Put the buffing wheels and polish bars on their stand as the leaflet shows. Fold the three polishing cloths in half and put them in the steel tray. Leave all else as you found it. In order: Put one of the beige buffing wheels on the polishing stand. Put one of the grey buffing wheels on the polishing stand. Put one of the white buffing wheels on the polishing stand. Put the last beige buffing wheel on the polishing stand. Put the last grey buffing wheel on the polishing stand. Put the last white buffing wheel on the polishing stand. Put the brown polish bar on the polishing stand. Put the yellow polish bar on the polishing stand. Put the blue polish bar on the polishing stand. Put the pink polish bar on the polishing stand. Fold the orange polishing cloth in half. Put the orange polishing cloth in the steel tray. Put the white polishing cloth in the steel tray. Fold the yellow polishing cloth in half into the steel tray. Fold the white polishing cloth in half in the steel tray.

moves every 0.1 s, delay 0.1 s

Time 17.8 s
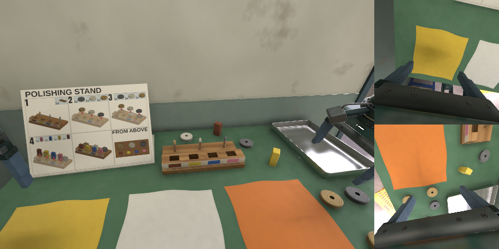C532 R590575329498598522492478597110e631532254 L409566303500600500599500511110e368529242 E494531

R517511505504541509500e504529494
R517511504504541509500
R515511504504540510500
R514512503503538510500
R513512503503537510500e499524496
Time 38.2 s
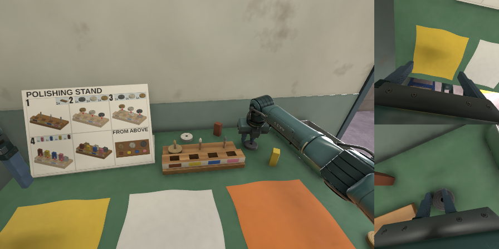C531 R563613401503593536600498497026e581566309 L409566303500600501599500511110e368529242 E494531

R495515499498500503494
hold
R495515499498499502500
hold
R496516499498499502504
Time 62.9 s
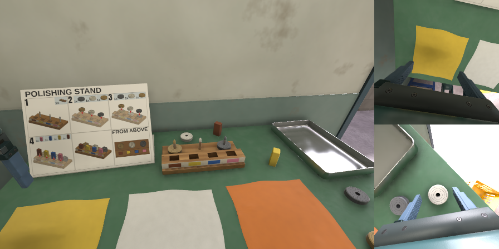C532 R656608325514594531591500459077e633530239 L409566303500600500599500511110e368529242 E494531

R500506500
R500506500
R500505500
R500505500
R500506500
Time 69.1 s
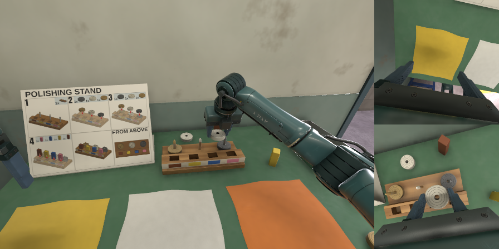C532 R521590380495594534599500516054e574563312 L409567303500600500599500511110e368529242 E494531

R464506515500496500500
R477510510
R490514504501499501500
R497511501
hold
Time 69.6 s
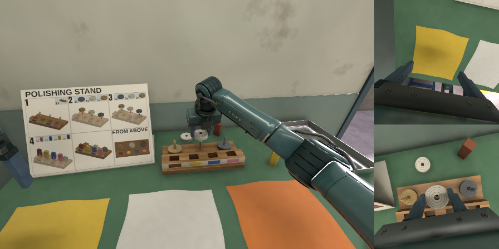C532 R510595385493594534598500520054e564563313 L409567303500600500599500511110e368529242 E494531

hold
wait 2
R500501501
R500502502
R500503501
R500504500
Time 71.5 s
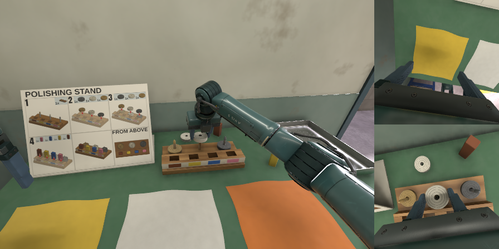C532 R510597385493594534598500520054e564564313 L409567303500600500599500511110e368529242 E494531

R500504499
R501505500
R501506500
R500506500
R500506500
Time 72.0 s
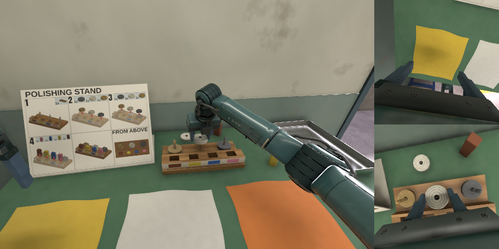C532 R510600385493594534598500520054e564565313 L409567303500600500599500511110e368529242 E494531

R500505500
R500505500
R500505500
R500505500
R500505500
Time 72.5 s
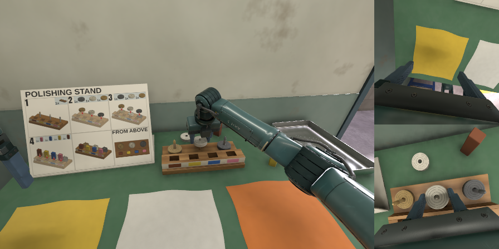C532 R510603385493594534598500520054e564566312 L409567303500600500599500511110e368529242 E494531

R500505500
R500505500
R500506500
R500506500
R500505500
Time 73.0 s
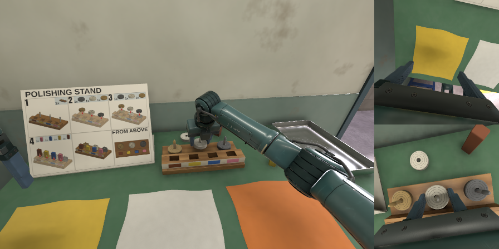C532 R510606385493594534598500520054e564567312 L409567303500600500599500511110e368529242 E494531

R500505500
R500505500
R500505500
R500505500
R500505500
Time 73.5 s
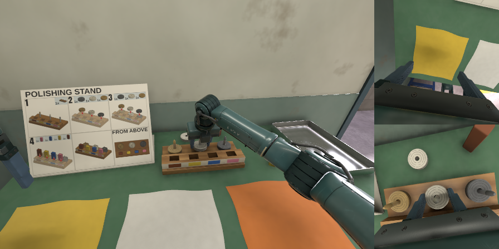C532 R510608385493594534598500520054e564568312 L409567303500600500599500511110e368529242 E494531

R500505500
R500504500
R500503500
hold
hold
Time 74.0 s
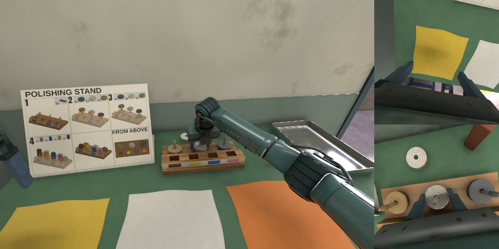C532 R510610385493594534598500520054e564569311 L409567303500600500599500511110e368529242 E494531

hold
R500500500499500499519
hold
R500500500500500500500
hold
R500500500
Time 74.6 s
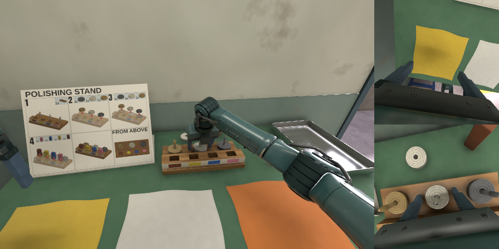C532 R510610385493594533598500520073e564569312 L409567303500600500599500511110e368529242 E494531

hold
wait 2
R500490500
R500479500
R501467499
R503461498
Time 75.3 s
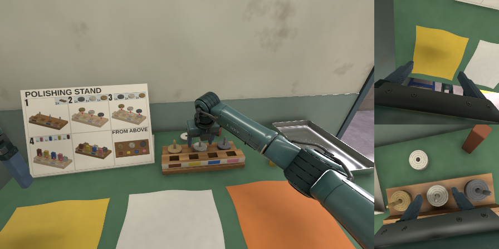C532 R510602385493594533598500520073e564566313 L409567303500600500599500511110e368529242 E494531

R510463492500503500500
R519472485500505500504
R527481478500507500500
R532488474500509501500
R535494472500509501500
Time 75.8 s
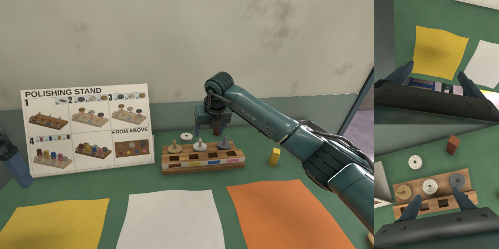C532 R521588376496594535599500510077e576563311 L409567303500600500599500511110e368529242 E494531

R536499472500509500500e533512485
R536501472500509500500e536506483
R537502471499509500500e539499481
R537503471499509500500e536498480
R537503470499510500500e537495477
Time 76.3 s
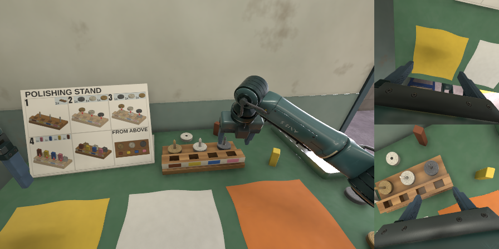C532 R540588361502594535600501494077e596565302 L409567303500600500599500511110e368529242 E494531

R537503470500510500500e537491475
R536502471500509500500e535492473
R536502471499509500500e531494472
R536502471499509500500
R536502471499509500500
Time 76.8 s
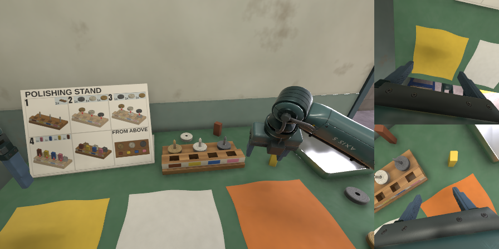C532 R560589346507594534597501477077e614562287 L409567303500600500599500511110e368529242 E494531

R537502471499509500500
R536502472500509500500
R536502471500509500500
R536502470499510500500
R536501471499510500500
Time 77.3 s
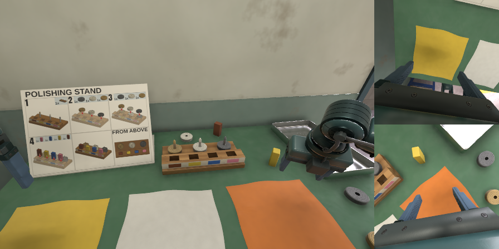C532 R579590330513594532592501460077e628553265 L409567303500600500599500511110e368529242 E494531

R536501471500509500500
R537501471500509500500
R537502470500509500500
R536502471500509500500
R535505471499509500500
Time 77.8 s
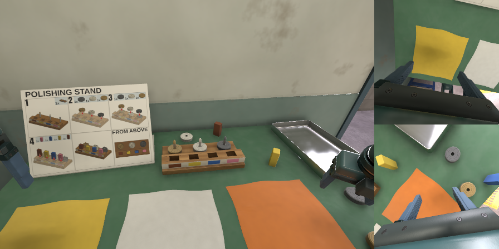C532 R598591315518594530584501446077e633532239 L409567303500600500599500511110e368529242 E494531

R534510472499509500500
R532519475500508499500
R527526478500507499500
R521525482500505500500
R516518487500504500500
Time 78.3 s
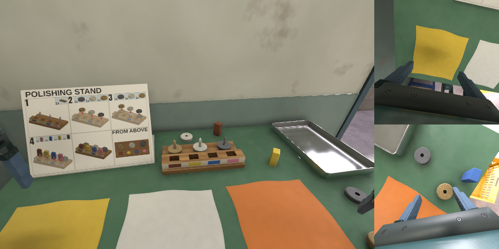C532 R614601303522594526576500435077e629520224 L409567303500600500599500511110e368529242 E494531

R508509493
R503503498
hold
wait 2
R500502500
R500504500
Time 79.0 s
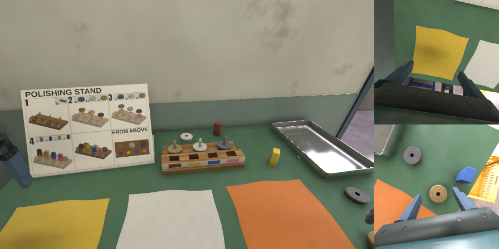C532 R616603301523594526575500434077e628520224 L409567303500600500599500511110e368529242 E494531

R500505500
R500505500
R500506500
R500506500
R500506500499500500500
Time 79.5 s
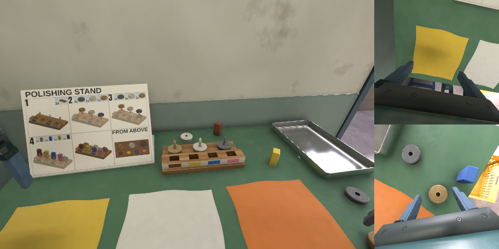C532 R616606301523594526575500434077e629520225 L409567303500600500599500511110e368529242 E494531

R500506499
R500506499
R500506500
R500506500
R500506500
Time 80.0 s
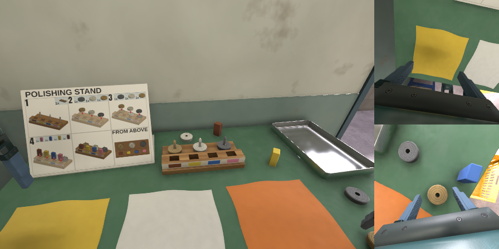C532 R616609301523594525575500434077e630522227 L409567303500600500599500511110e368529242 E494531

R500506500
R500506500
R500506500
R500506500
R500506500
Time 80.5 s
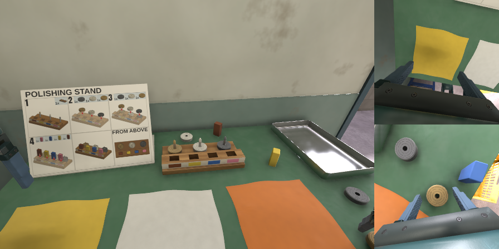C532 R616612301523594525575500434077e630523228 L409567303500600500599500511110e368529242 E494531

R501506500
R501505500
R500505500
R499504500
hold
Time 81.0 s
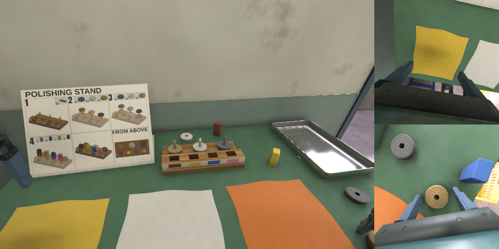C532 R616615301523594525575500433077e631524230 L409567303500600500599500511110e368529242 E494531

hold
R500500500500500500494
hold
R500500500500500500494
R500500500500500500494
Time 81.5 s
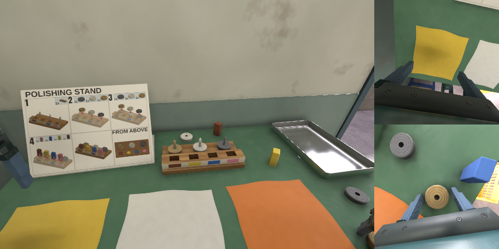C532 R616616301523594525575500433068e631524230 L409567303500600500599500511110e368529242 E494531

R500500500500500500494
R500500500500500500494
R500500500500500500494
R500500500500500500494
R500500500500500500494
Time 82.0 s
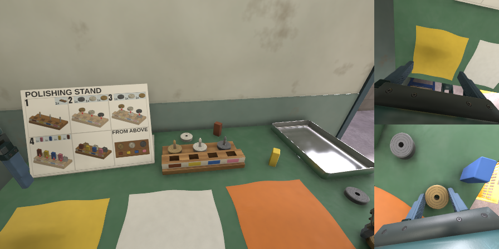C532 R616616301523594525575500433056e631524230 L409567303500600500599500511110e368529242 E494531

hold
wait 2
R500491500
R500479500500500500504
R500466500
R499459501
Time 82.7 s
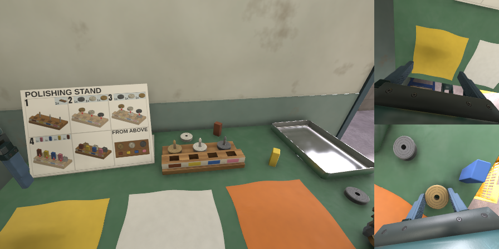C532 R616610301523594525575500433055e629521226 L409567303500600500599500511110e368529242 E494531

R491461506500496500500
R482467512500492501500e501504498
R473474518500488501500
R466479522500485500500
R463484523500484500500
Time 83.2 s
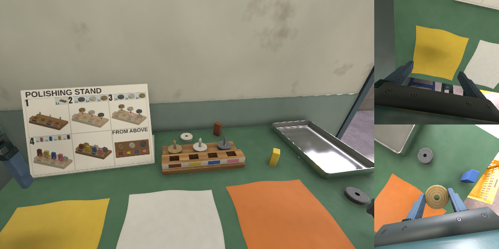C532 R607592307519594528583500444055e630523227 L409567303500600500599500511110e368529242 E494531

R462488524500486500500
R461493526500488500500
R460499526500490500500
R460502526500492500500
R460501526500492500500
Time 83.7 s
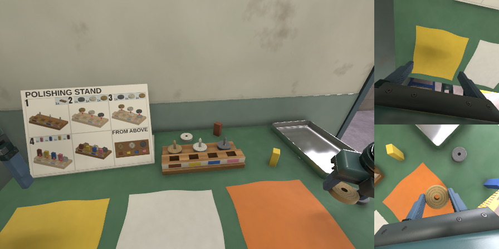C532 R587588319512594531593500464055e633543252 L409567303500600500599500511110e368529242 E494531

R460501526500492500500
R459501526501491500500
R459502525501491500500e474528547
R460501525500492500500
R460501525500492500500e471511541
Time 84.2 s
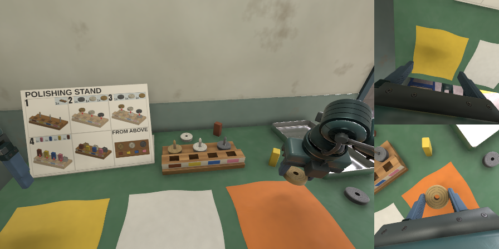C532 R565588333507594533598500479055e620562279 L409567303500600500599500511110e368529242 E494531

R460501525500491500500e471504537
R460501525501491500500e471503533
R460501525501492501500e472499530
R460501525501492501500e472494528
R460500525500491500500e469495527
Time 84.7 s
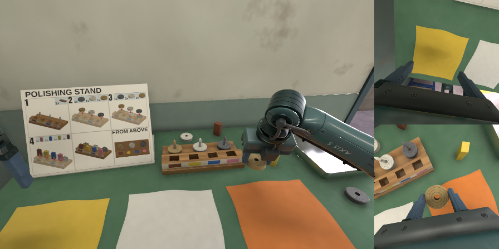C532 R544589346502594534600500494055e604562296 L409566303500600500599500511110e368529242 E494531

R460501525500491500500e467497525
R461501524500492500500e466500522
R461501524501492500500e465499520
R460501525501491501500
R460501525501491501500
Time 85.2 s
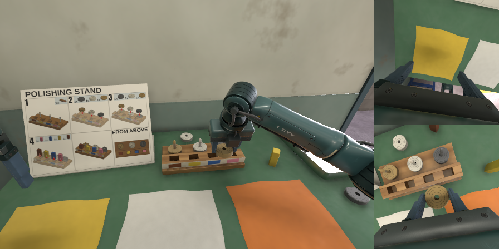C532 R523590358497594534600499509055e586561308 L409567303500600500599500511110e368529242 E494531

R460500525500492500500
R460501525500492500500
R460501525501492500500
R461501525501491501500
R461500525501491501500
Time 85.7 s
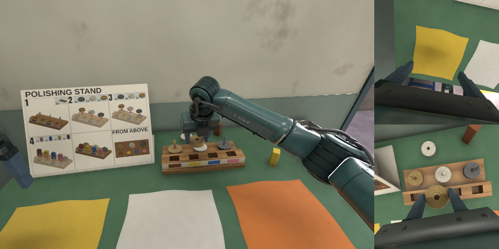C532 R502590371492594533597500525055e565557314 L409567303500600500599500511110e368529242 E494531

R462503524500492500500
R466505521500492500500
R478511514
R490514508
R498511503
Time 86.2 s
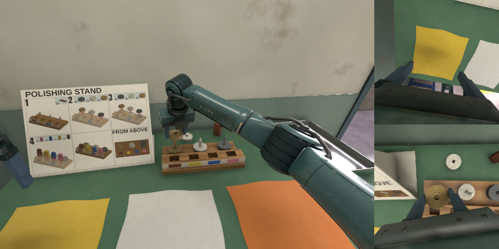C532 R486594381488594531593500536055e548554315 L409567303500600500599500511110e368529242 E494531

hold
hold
R500500500
R500501500
R500501499
R500502498
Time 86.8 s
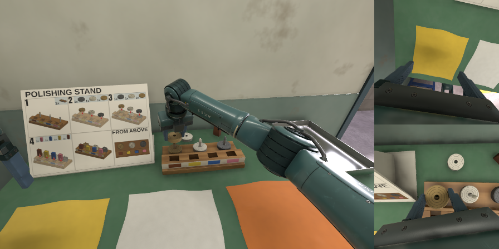C532 R485596382488594532593500536055e547555315 L409567303500600500599500511110e368529242 E494531

R500504499
R500505500
R500505500
R499506500
R500506500
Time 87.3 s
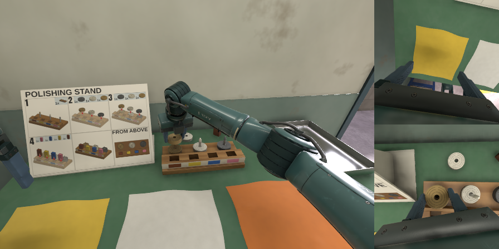C532 R485598381488594532593500536055e548556315 L409567303500600500599500511110e368529242 E494531

R500506500
R500505500
R500505500
R500505500
R500505500
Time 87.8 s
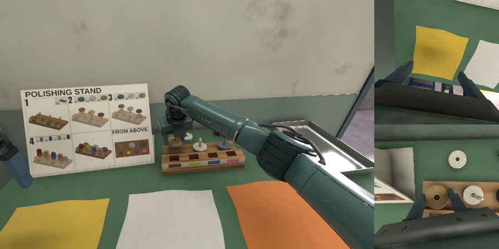C532 R485601381488594532593500536055e548558314 L409567303500600500599500511110e368529242 E494531

R500505500
R500506500
R500506500
R500505500
R500505500
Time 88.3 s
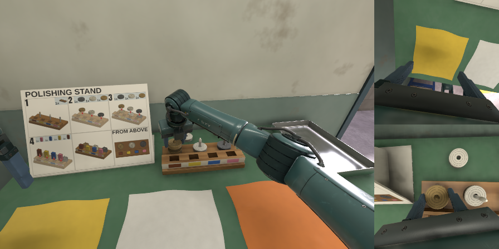C532 R485604381488594532593500536055e548559314 L409567303500600500599500511110e368529242 E494531

R500505500
R500505500
R500505500
hold
hold
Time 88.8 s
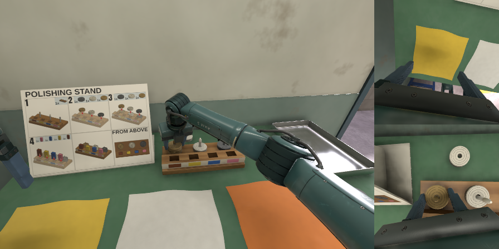C532 R485606381488594532593500536055e548560314 L409567303500600500599500511110e368529242 E494531

hold
R500500500500500500518
hold
hold
hold
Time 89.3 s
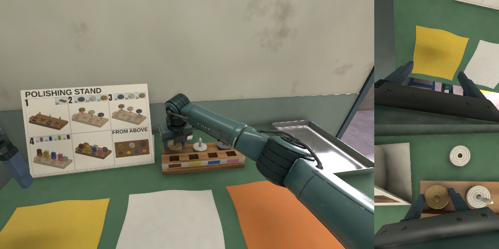C532 R485606381488594532593500536070e548560314 L409567303500600500599500511110e368529242 E494531

hold
hold
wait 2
R500491500
R501480500
R504468499
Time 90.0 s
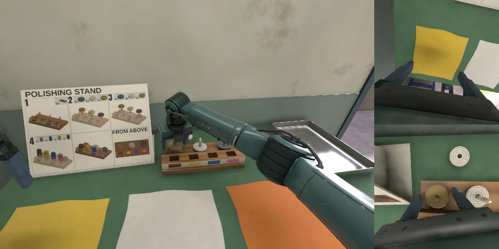C532 R485602381488594532593500536073e548558314 L409567303500600500599500511110e368529242 E494531

R509465496500501500503
R520469493500503500500
R532478490500505500504
R540487487500507500500
R543493486500507500500e542508495
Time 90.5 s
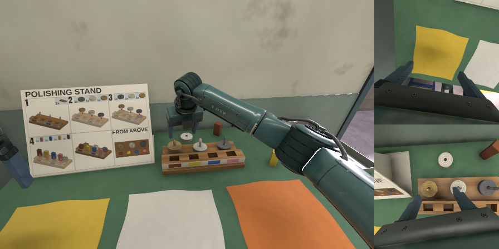C532 R498589377490594533595500530077e562555315 L409567303500600500599500511110e368529242 E494531

R544498485499507500500e542509492
R545501485499507500500e540510490
R546502485500507500500e540508488
R545502486500507500500
R544502486499507500500
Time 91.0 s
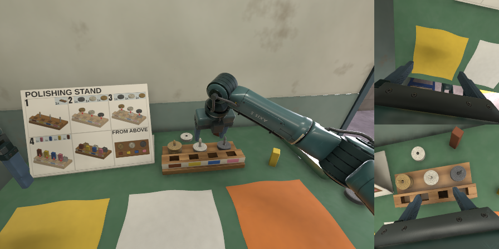C532 R521588370494594534598500517077e583559310 L409567303500600500599500511110e368529242 E494531

R544502485499507500500
R545502485500507500500
R545502485500507499500
R545501485499507500500
R544501486499507500500
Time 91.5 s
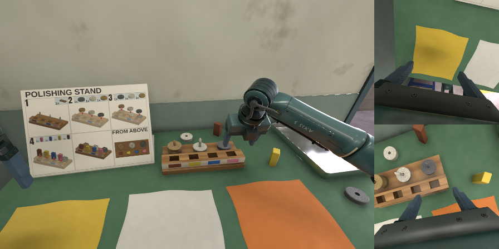C532 R545589362498594535600500505077e602560299 L409567303500600500599500511110e368529242 E494531

R545502485500507500500
R544502485500507500500
R545502485500507500500
R545501485500507500500
R545502485499507500500
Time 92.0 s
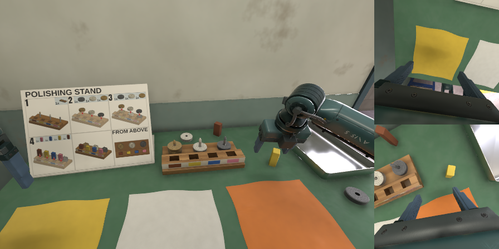C532 R569590354503594535600500492077e618558283 L409567303500600500599500511110e368529242 E494531

R545501485499507500500
R544501486500507500500
R545501485500507499500
R544502485500507499500
R545502485500507500500
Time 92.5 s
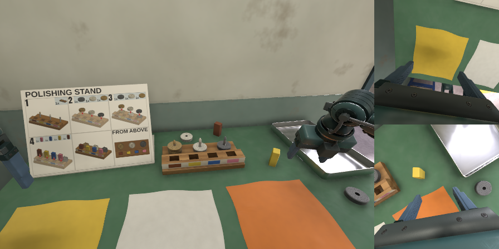C532 R593591347508594534598500479077e628551266 L409567303500600500599500511110e368529242 E494531

R545501485500507500500
R545502485500507500500
R543505485500507500500
R542510486500507500500
R538519487500506500500
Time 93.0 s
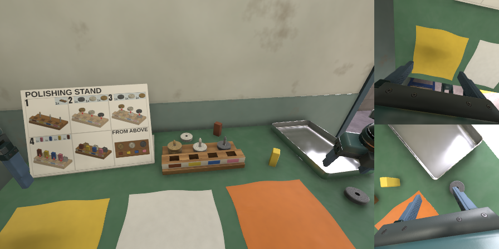C532 R616593339512594533594500467077e633542250 L409567303500600500599500511110e368529242 E494531

R534526488500505500500
R526524491500504500500
R519518494500503500500
R510510497
R503503499500501499500
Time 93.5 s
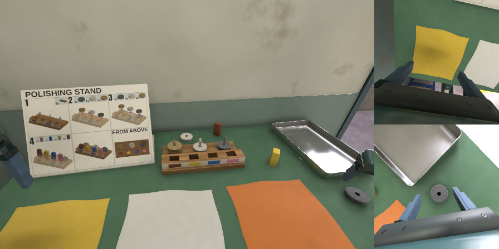C532 R628603335513594532592500461077e633538245 L409567303500600500599500511110e368529242 E494531

hold
R499500500
hold
R500502500
R500504500
R500505500
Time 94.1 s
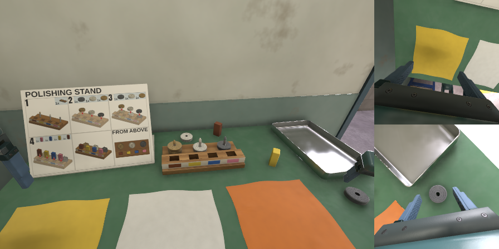C532 R628604335514594532592500460077e633538245 L409567303500600500599500511110e368529242 E494531

R500505500
R499505500499500501500
R499506500
R500506500
R500506500
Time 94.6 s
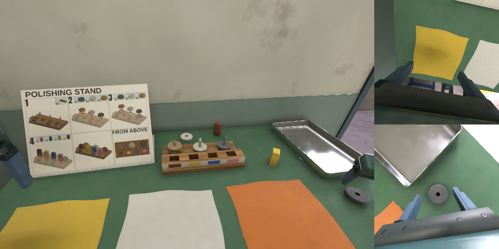C532 R628607335513594531592500460077e633539246 L409567303500600500599500511110e368529242 E494531

R500506499
R500506499
R500506500
R500506500
R500506500
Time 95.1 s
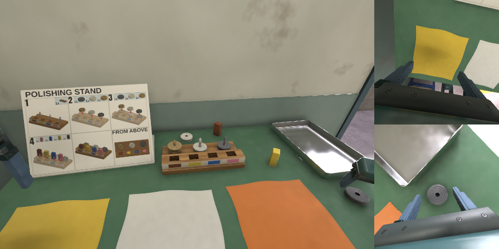C532 R628610335513594531592500460077e633540246 L409567303500600500599500511110e368529242 E494531

R500506500
R500506500
R500506500
R500506500
R500506500
